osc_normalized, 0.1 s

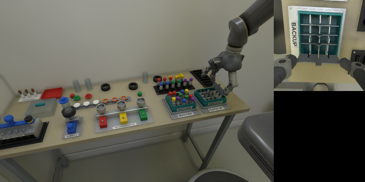R 422 46 96, 1 0 -100, 100 1 1, 82, tips 0 -55 176, 30 100 174, 0 50 178, -30 100 173. Base. Camera -103 547 554, 77 -12 -62, -18 -98 -4

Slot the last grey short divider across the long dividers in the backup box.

[0.005, -0.001, -0.039, 0.000, 0.000, 0.000, 0.12, 0.000, 0.000, 0.000, 0.000, 0.000, 0.000, 0.000, 0.000, 0.000, 0.000, 0.000, 0.000, 0.000, 0.000, 0.000]
